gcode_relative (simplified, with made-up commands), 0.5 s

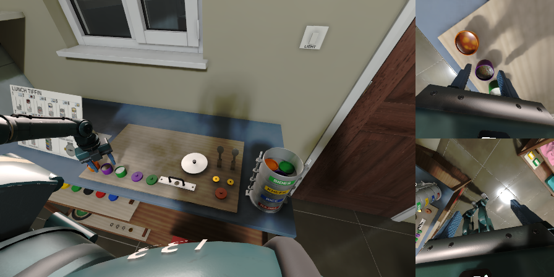R 281 -381 380, 0 1 -100, -48 -88 -1, 110. L 340 610 46, 0 0 -100, 85 -52 0, 58. Base. Head 23 43. Camera 106 32 614, 67 29 -68, 39 -92 0

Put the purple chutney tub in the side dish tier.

T2 G91 G1 X0.6 Y-0.2 Z-2.8 A-0.2 B0.5 C0.0 S18.2
